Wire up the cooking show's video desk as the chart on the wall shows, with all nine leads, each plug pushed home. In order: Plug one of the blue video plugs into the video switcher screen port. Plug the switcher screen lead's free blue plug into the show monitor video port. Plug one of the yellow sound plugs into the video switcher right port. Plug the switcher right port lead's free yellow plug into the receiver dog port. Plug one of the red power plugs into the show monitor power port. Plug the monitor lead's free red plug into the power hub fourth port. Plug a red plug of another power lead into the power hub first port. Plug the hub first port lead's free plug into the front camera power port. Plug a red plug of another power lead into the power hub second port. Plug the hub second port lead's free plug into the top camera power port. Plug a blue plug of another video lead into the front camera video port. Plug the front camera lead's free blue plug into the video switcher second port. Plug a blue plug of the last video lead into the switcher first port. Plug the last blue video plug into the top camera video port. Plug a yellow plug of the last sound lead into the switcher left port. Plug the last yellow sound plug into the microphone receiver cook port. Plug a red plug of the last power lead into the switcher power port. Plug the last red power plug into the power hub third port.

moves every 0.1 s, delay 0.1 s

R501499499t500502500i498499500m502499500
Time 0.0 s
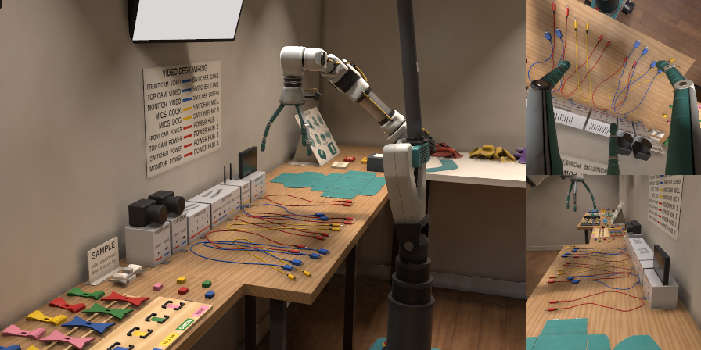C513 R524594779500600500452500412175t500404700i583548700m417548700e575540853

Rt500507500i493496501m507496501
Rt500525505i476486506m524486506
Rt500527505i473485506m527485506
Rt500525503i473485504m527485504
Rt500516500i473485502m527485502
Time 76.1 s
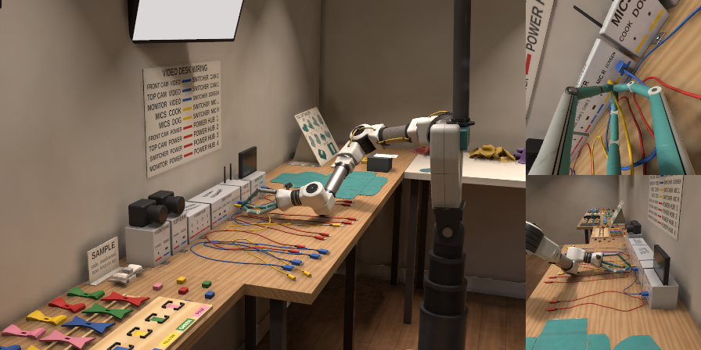C513 R483666858409525534523597491000t500493699i505502695m496504695e602605891

Rt500521491i478491490m516488493
Rt500525490m516489493
hold
hold
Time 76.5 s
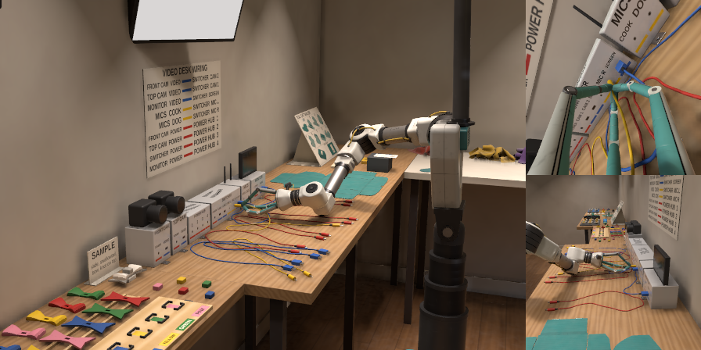C513 R483666858409525534523597491000t500493699i505502695m497505694e602605891

R496498501
R496499500
R495499501
R493499502
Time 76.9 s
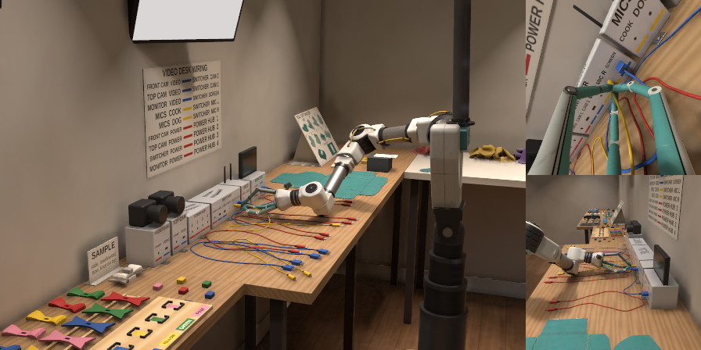C513 R482666858409525534523597491000t500494699i505502695m497505694e602605891

R492498503
R492497504
R491497505
R490497506
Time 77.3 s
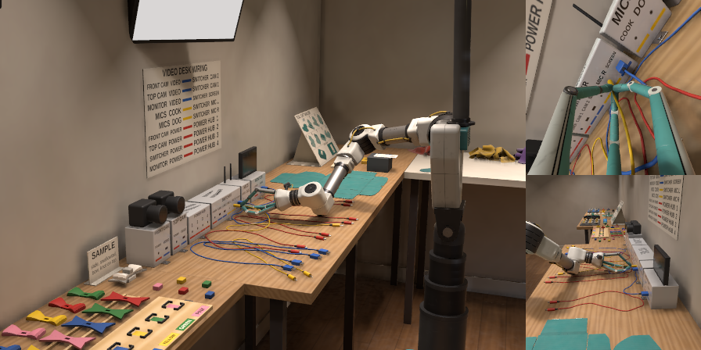C513 R482666858409525534523597491000t500494699i505503695m497505694e602606891

R489497507
R488497508t500508498
Rt500511497
Rt500515496
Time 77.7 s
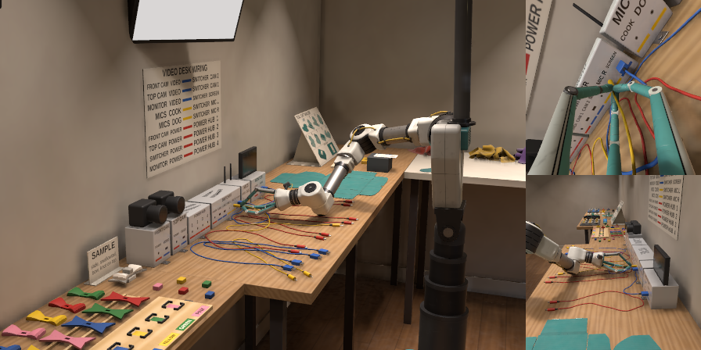C513 R481666858409525534523597491000t500493699i505503695m497505693e602605891

R490498506t500519494
R492498505t500521493
R494499503t500523491
R496500502
hold
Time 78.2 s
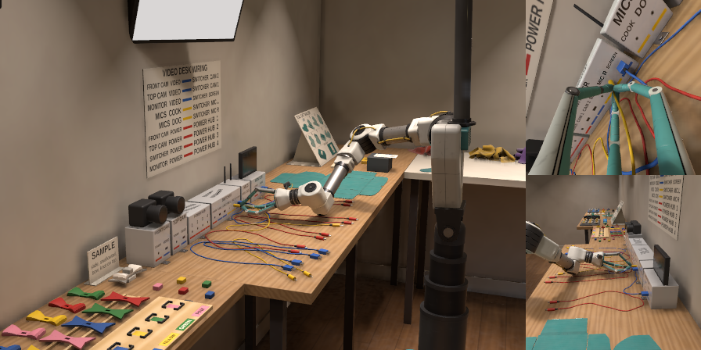C513 R481665858409525534523597491000t500495699i505504695m497507694e602605891

hold
hold
Rt500486500i506504499m492504500
Rt500487499i511507498m489506498
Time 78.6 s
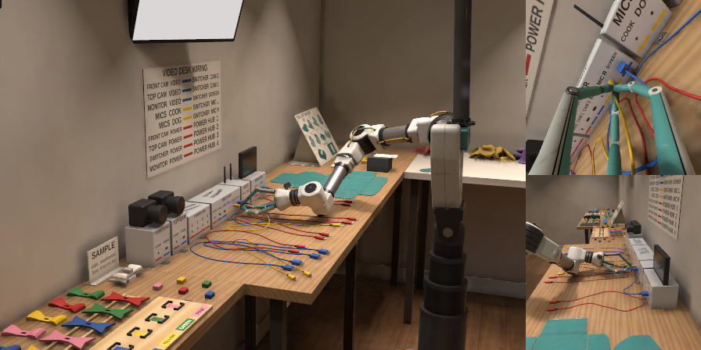C513 R482665858409524534523597491000t500495699i505504695m497506694e602606891

Rt500490498i510507497m490506497
Rt500484500i512507501m487506500
Rt500481501i505502504m494501505
Rt500480502i501499505m500497505
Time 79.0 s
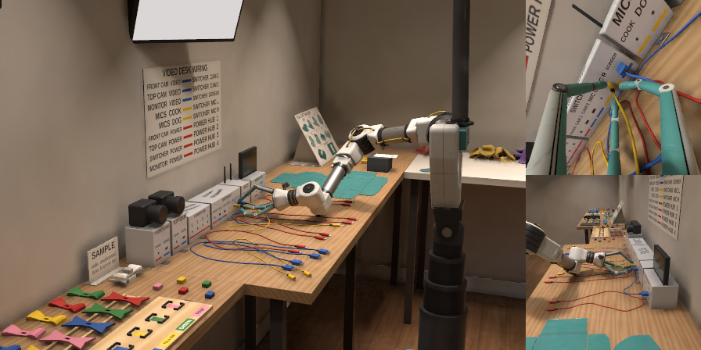C513 R480665859409524535523597491033t500475698i517511694m483514692e601606891

Ri499498504m503496504
Rm501498503
Rm499499503
Ri500500501
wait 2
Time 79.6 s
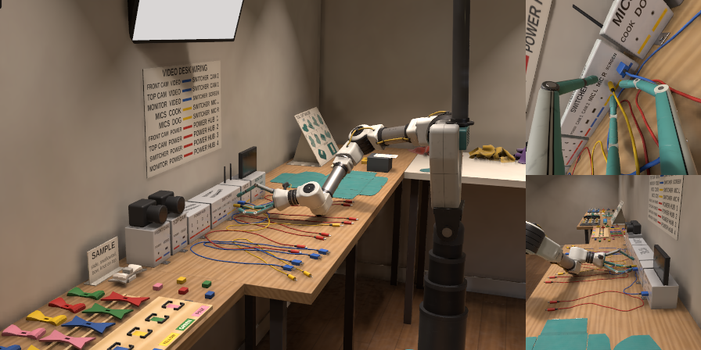C513 R480665859409524535523597491041t500460700i518510700m483510700e602606891

hold
R506489496499501497500
R512479493497504492500
R521466489491513483500
R528461484486522474500
R533460479480531469500
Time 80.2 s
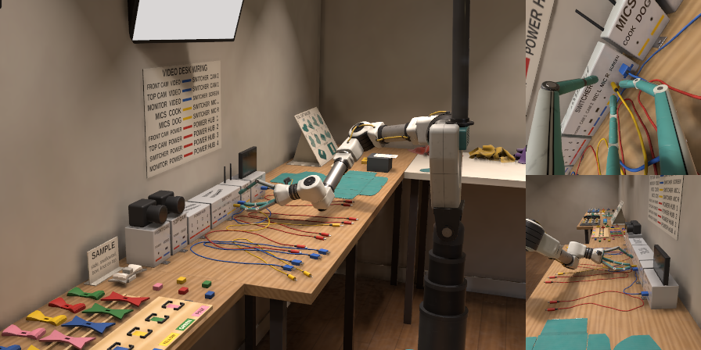C513 R483661858413532538529595487041t500460700i517510700m483510700e602601892

R538467475476538467500
R543475473473544470500
R547481472471549474500e470483464
R549487472471553481500e476471469
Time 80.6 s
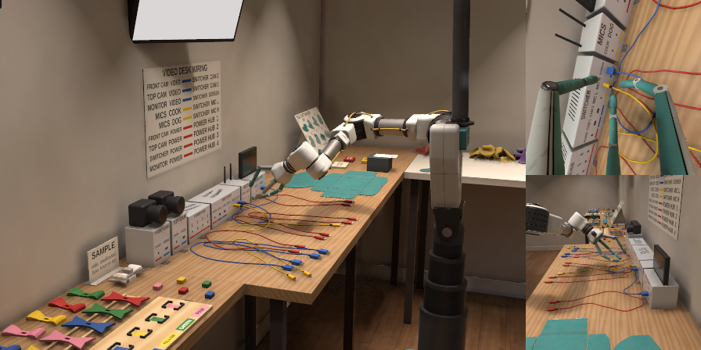C513 R496652853447567552545574450041t500460700i517510700m483510700e593591884

R551491474472555487500e485452478
R552495475474557492500e496448490
R554498477476559497500e506467505
R555501477478560501500e514489518
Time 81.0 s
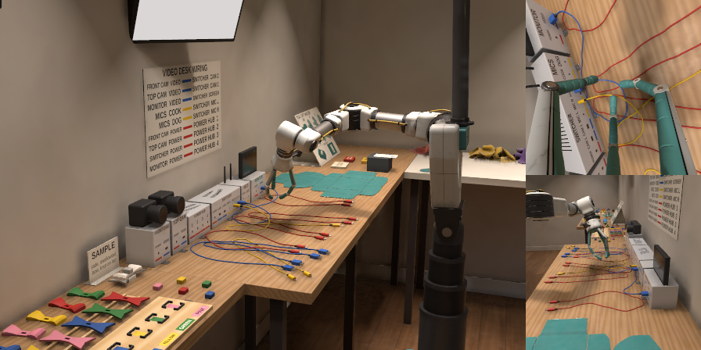C513 R515651845490589545513546412041t500460700i517510700m483510700e587579876

R556505478480561504500e522505530
R557506479483561506500e529511537
R558509478485561508500e535513541
R558511478488562510500e538512540
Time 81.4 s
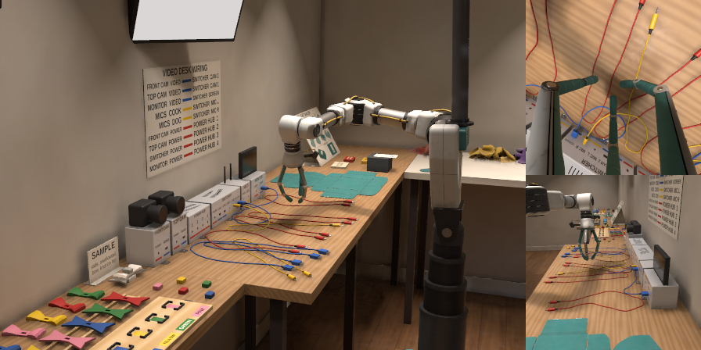C513 R534653836510597522452524416041t500460700i517510700m483510700e593576884

R557514477491562511500e540512539
R555518478493560510500e536520532
R550522479496556508500e530525526
R539525483497545506500e521525516
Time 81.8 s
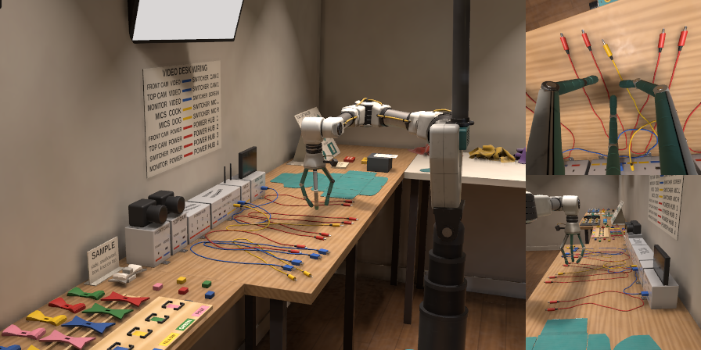C513 R552658828506600504407507464041t500460700i517510700m483510700e605580896

R526525488499531504500
R515520492499518502500
R507512496
hold
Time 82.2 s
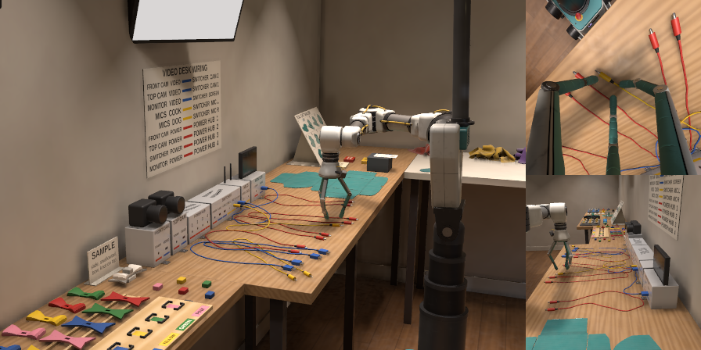C513 R562666824501600500400501505041t500460700i517510700m483510700e610587900

R501501498500501500500
hold
hold
R500504499500502500500
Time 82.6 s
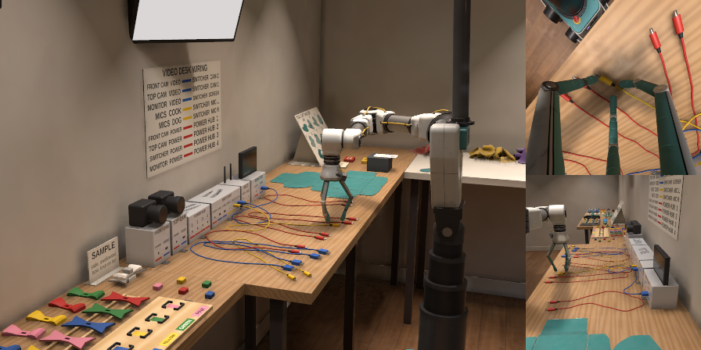C513 R563667824501600500400501508041t500460700i517510700m483510700e610588901

R500509499500504500500
R500511498500504500500
R501510498
R502507498
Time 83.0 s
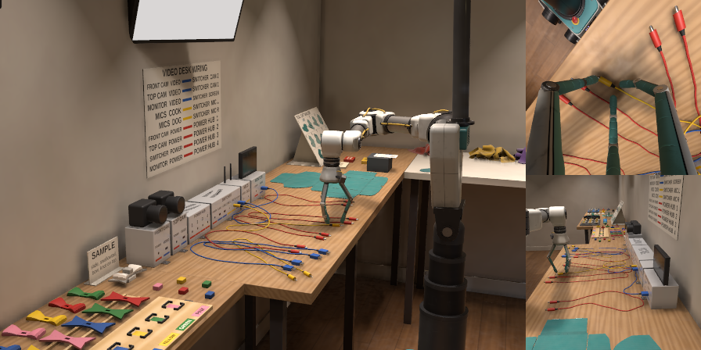C513 R562669824501600500401501511041t500460700i517510700m483510700e610590901

R502505499
R502503499
R502502499t500500499
R502501499t500501499
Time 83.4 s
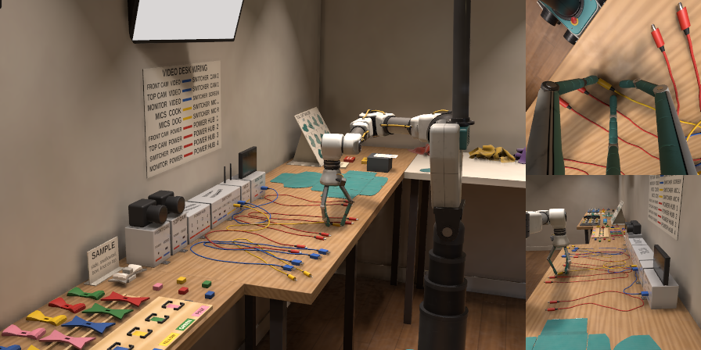C513 R563672823501600500401501511041t500459700i517510700m483510700e610591901

Rt500502499
Rt500502500
hold
Rt500501501
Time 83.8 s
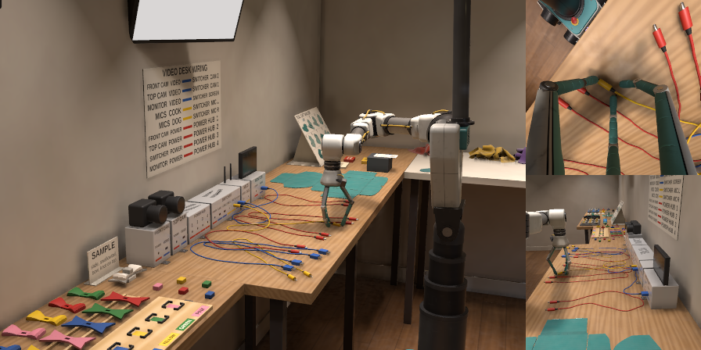C513 R563672823501600500401501511040t500460699i517510700m483510700e611591901

Rt500500502
Rt500499502
Rt500498501
Rt500498499
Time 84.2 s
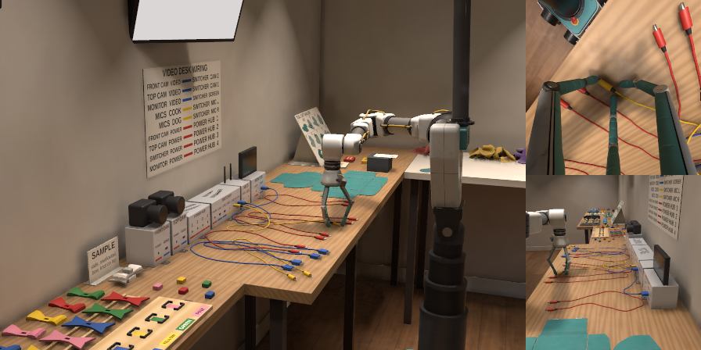C513 R563672823501600500401501511040t500460701i517510700m483510700e611591901

Rt500499498i495497500m505497500
Rt500498498i496498501m504498501
Rt500500498i496497501m504498501
Rt500501499i495497500m505497500
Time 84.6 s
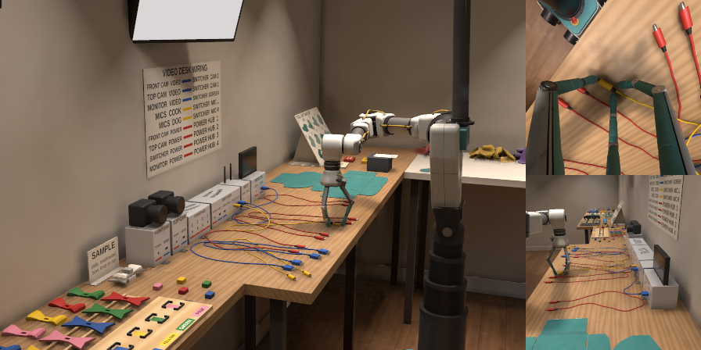C513 R563672823501600500401501511037t500458699i514508700m486508700e611591901

Rt500502500i494496499m506496499
Rt500502502i494497499m506496499
Rt500503502
Rt500503502i495498499m505498499
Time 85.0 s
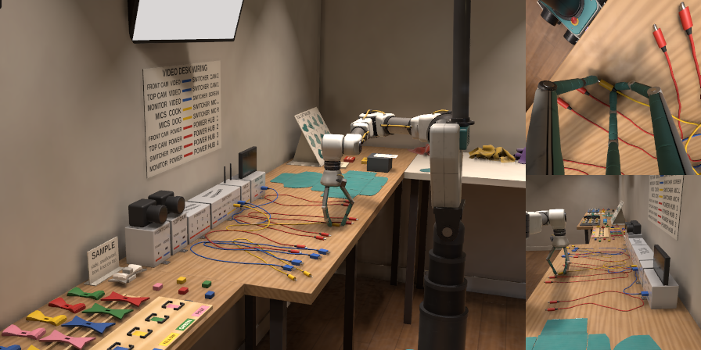C513 R563672823501600500401501511028t500459699i509505700m491504700e611591901

Ri493497499m507497499
Rt500504500m508497498
Rt500505499i492497498m509497498
Rt500504498i490496496m510497496
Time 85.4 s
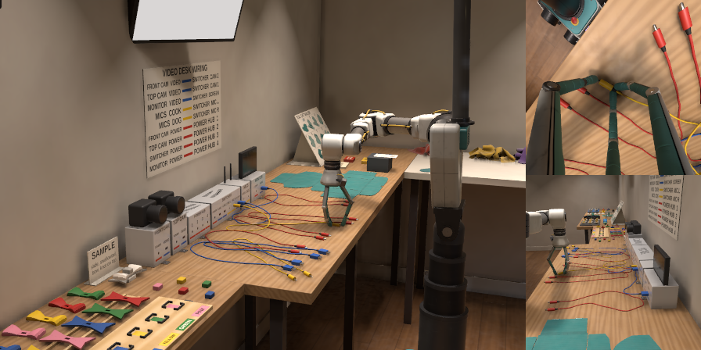C513 R563672823501600500401501511026t500459701i508504701m492504701e611591901

Rt500502498i490497496
hold
hold
R501500498t500497502i504502499m496502499
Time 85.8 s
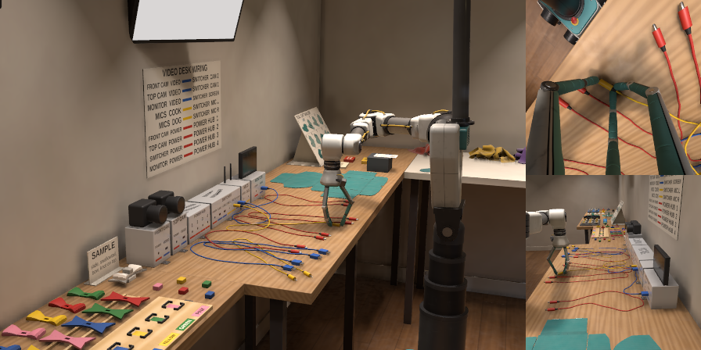C513 R563672824501600500401501511023t500461699i507503700m493503700e611591901

hold
Ri504502499m496503499
Ri506504500m494504500
Rt500501499i507504501m493504501
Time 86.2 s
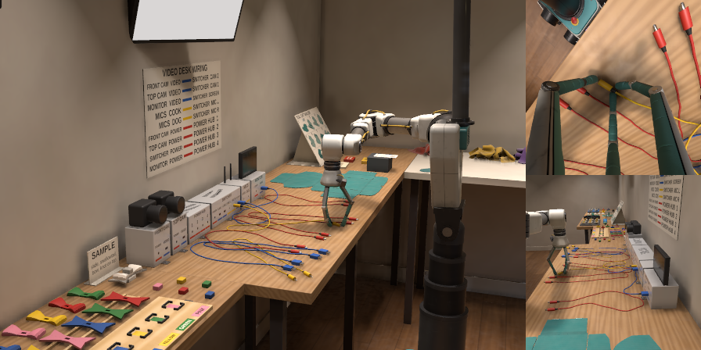C513 R563672823501600500401501511031t500459700i511505699m489505699e611591901

Rt500502498m495503501
Rt500502498i502501501m498501501
Rt500503499
Rt500502500
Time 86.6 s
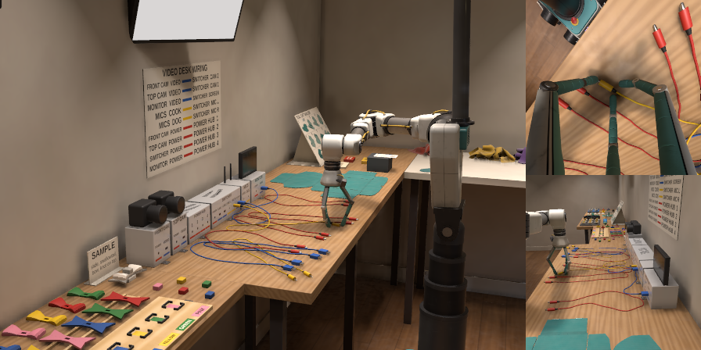C513 R563672823501600500401501511040t500460699i517509700m483509700e611591901

Rt500501501
Rt500500502
Rt500499502
Rt500498501
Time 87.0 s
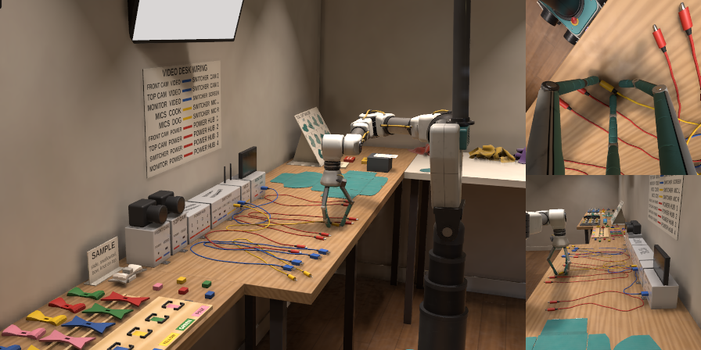C513 R563672823501600500401501511039t500461700i517509700m483509700e611591901

Rt500497500
Rt500497499
R501497499t500498498
R501494499t500500498
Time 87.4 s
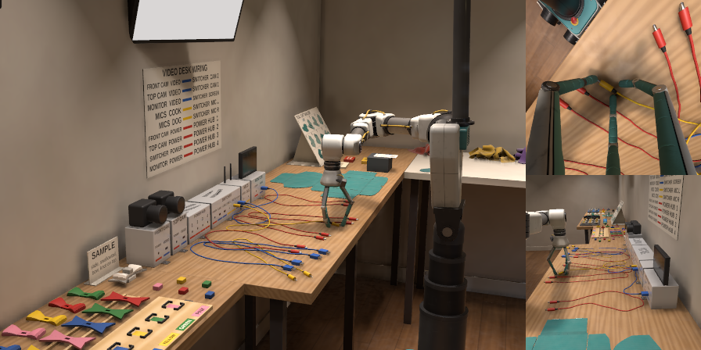C513 R563672823501600500401501511041t500458700i517509700m483509700e611591901

R501489499t500502500
R501486499
R501487499i500501500
R500491498m500501499
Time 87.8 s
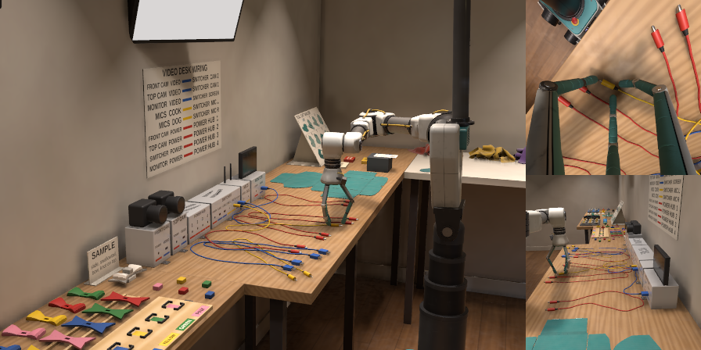C513 R563670823501600500401501511040t500459699i517509700m483509700e611590901

Ri500501499
hold
hold
R501499499
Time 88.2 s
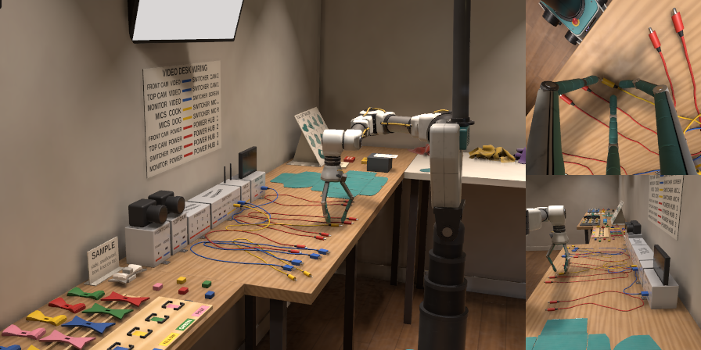C513 R563668823501600500401501511040t500460699i517510699m483510699e611589901

R500499499
R499501499500499500500
R497503499
R496504499500498501500
R496505499500498501500
R497506499
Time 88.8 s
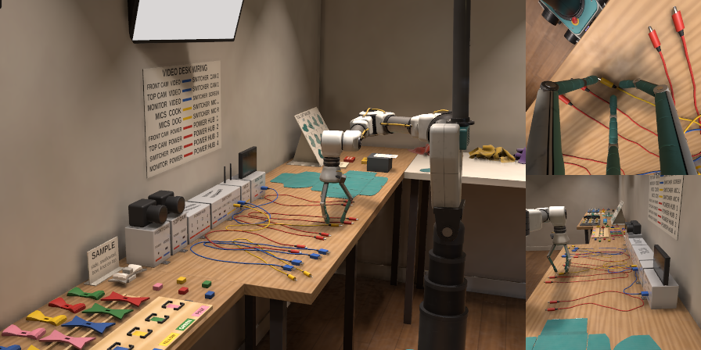C513 R562669823501600500401501510040t500460699i517510699m483510699e610590901

R499506499
R500506499
R502504499
R503503499
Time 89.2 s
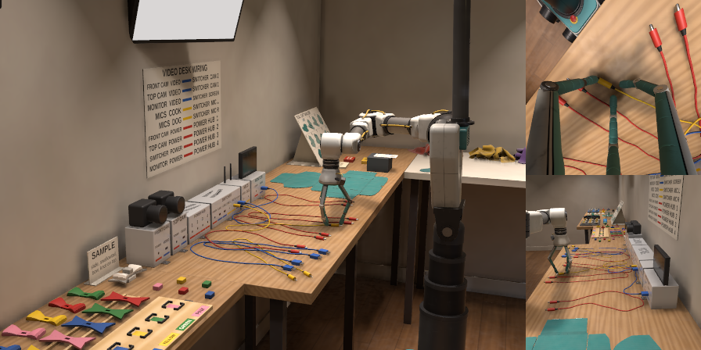C513 R562671823500600500400500509040t500460699i517510699m483510699e610591900

R503502499
hold
hold
Rt500501501
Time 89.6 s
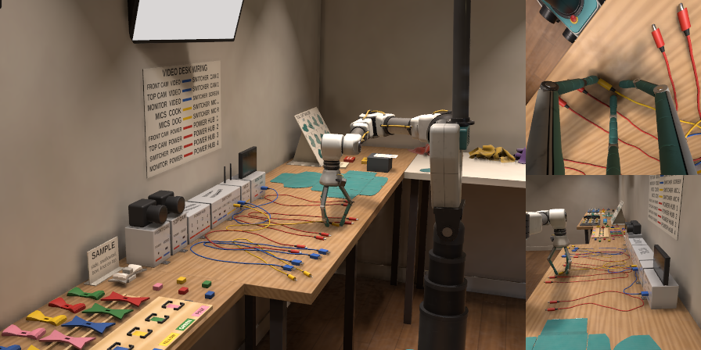C513 R562672824500600500400500509040t500460699i517510699m483510699e611592901

hold
hold
Rt500501500
Rt500501499i496498500m504498500
Ri496498501m504498501
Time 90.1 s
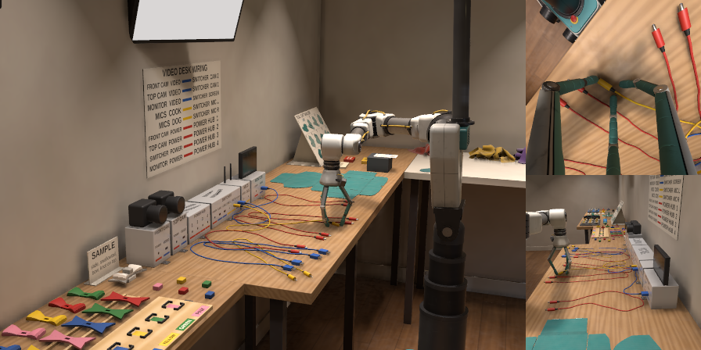C513 R562672824500600500400500509040t500460700i517510699m483510699e611592901

Rt500500498i496498501m504498501
Ri495497501m504497501
Ri494497500m506496500
Rt500499501i493496499m506496499
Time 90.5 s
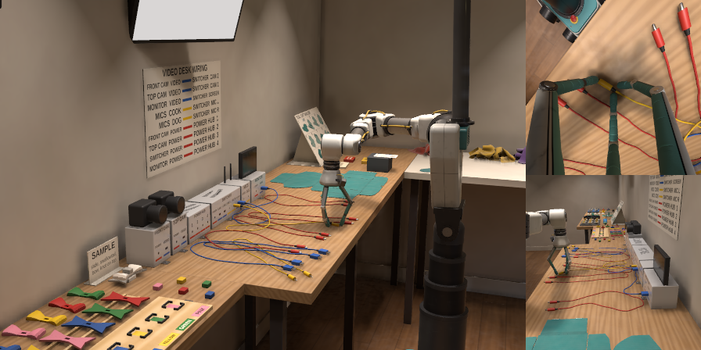C513 R562672824500600500400500509032t500460698i512507700m488507700e611592901

Rt500500502
Rt500502502m503498499
Rt500501502i496498499m504498499
Rt500501501i499499500m502499500
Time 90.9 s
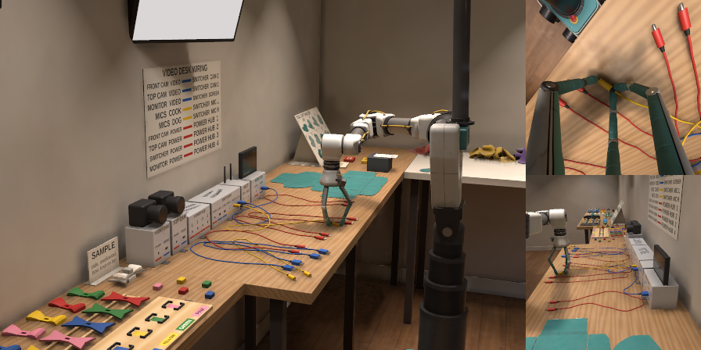C513 R562672824500600500400500509024t500460700i506504700m493504700e611592901

Ri499499499m502500500
Rt500501498m502500500
Rt500498498
Rt500497498m501500499
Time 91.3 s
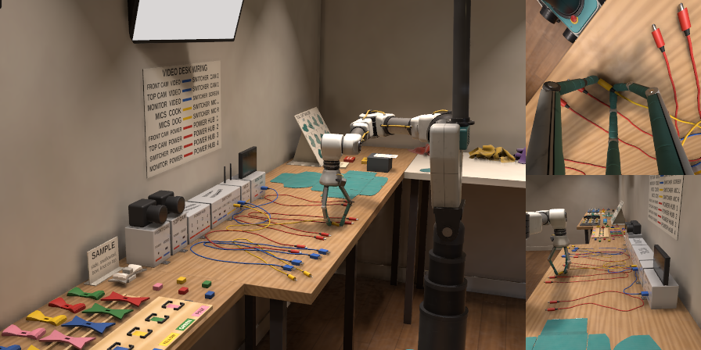C513 R562672824500600500400500509022t500460700i506503699m495503700e611592901

Rt500498499m499500500
Rt500501500m499500500
Rt500502501
Ri500500501
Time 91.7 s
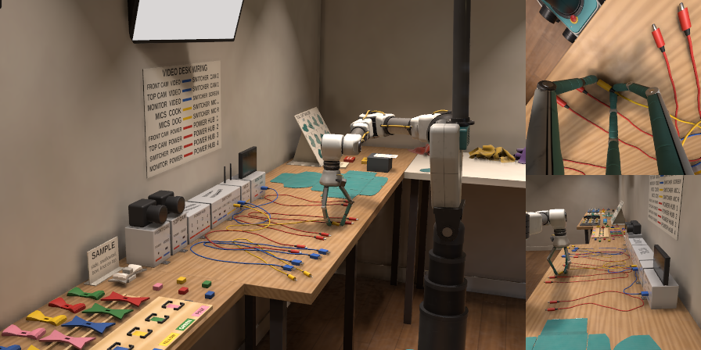C513 R562672824500600500400500509023t500458698i505503699m495503700e611592901

R500499498500500499500
R498499499500500490500
R496499499499501478500
R494499499497502466500
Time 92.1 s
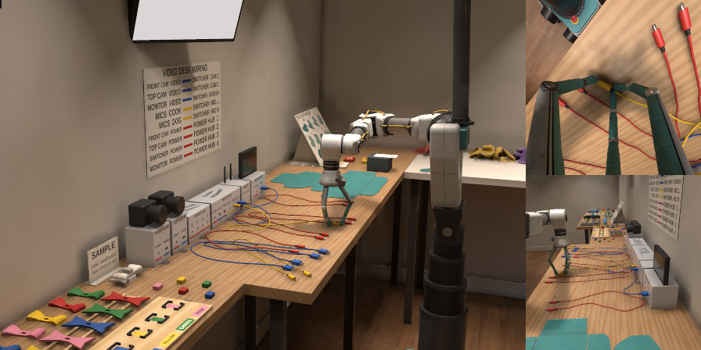C513 R562672824503600500400503509023t500460699i506503700m494503700e610592900

R493500499496502459500
R495500498495502458500
R497501497495501460500e459509455
R499500497496501471500
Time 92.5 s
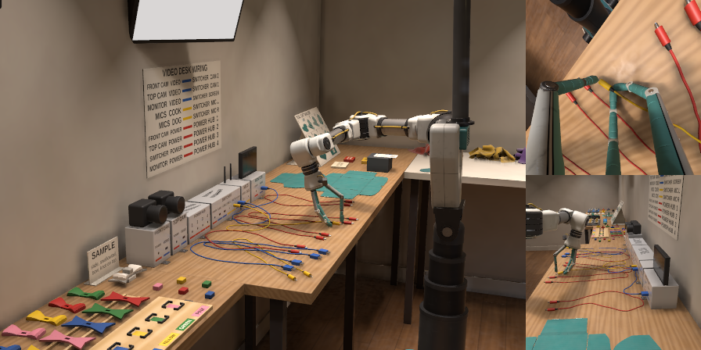C513 R563672824542591496410542510023t500460699i506503700m494503700e598593889

hold
R500498499499500494500
hold
hold
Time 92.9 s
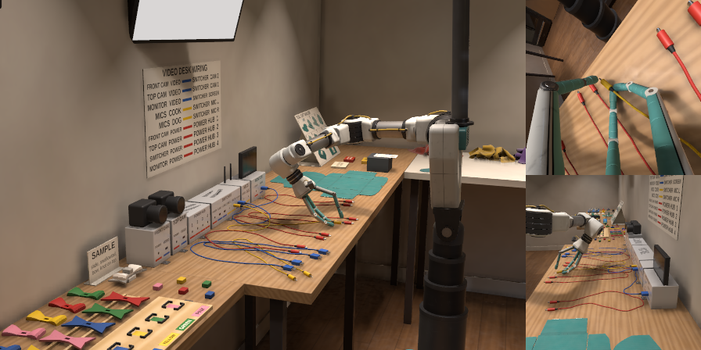C513 R564671823564577492424564509023t500460699i506503700m494503700e591594881

R501499499
hold
Rt500506501
Rt500504502
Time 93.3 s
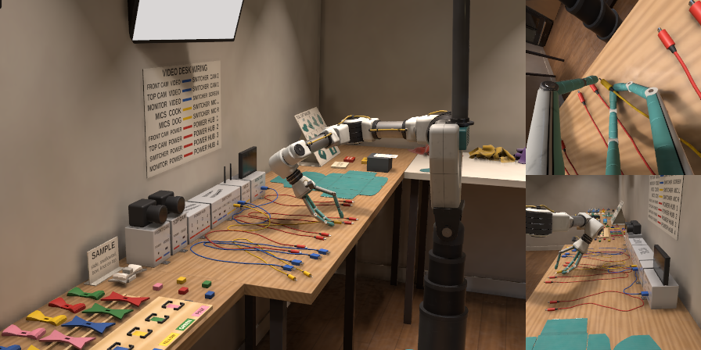C513 R564671823564577493424564509023t500460699i506503700m494503700e590594881

Rt500505501
Rt500507501
Rt500508500
Rt500508500
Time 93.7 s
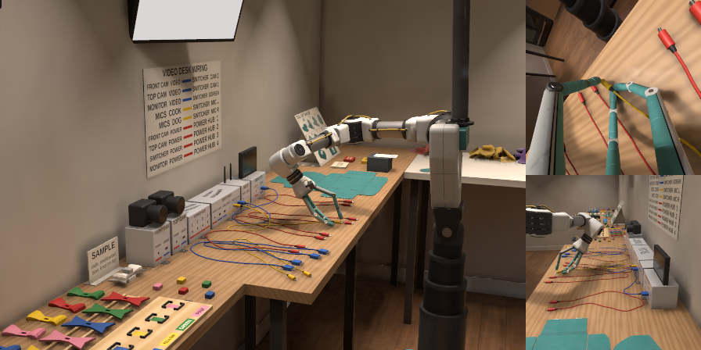C513 R564671823564577493424564509018t500467701i506503700m494503700e590594881

Rt500508499
Rt500508499
Rt500508499
Rt500507500
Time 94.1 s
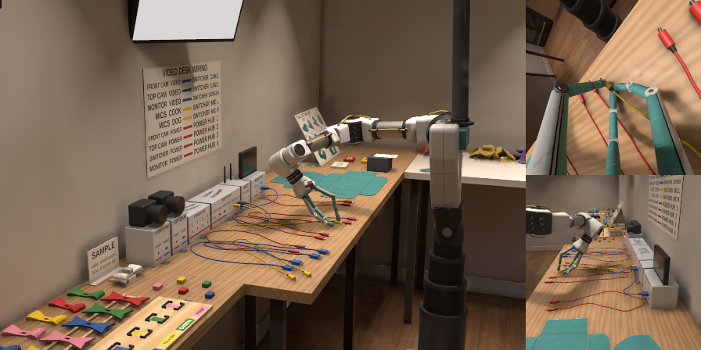C513 R564671823564577493424564509011t500478700i506503700m494503700e590594881

Rt500507499i500500499
Rt500508499m501499499
Rt500508499i499499498m502497499
Rt500506499i499497498m502495498
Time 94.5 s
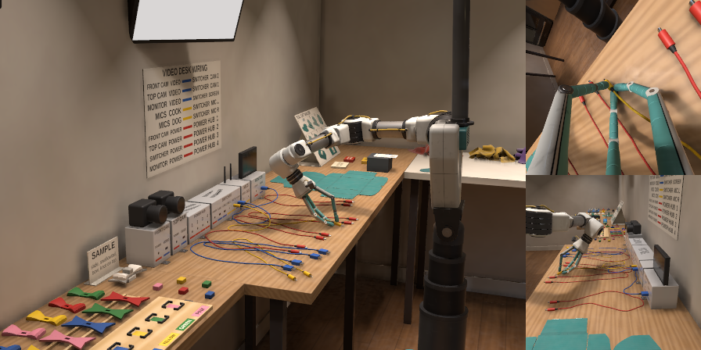C513 R564671823564577493424564509008t500484700i506504700m494505700e590594881

Ri498496498m503493498
R500498499i497495499m504491497
R500490499500498501500e498486499
R499479500500495502500e496471497
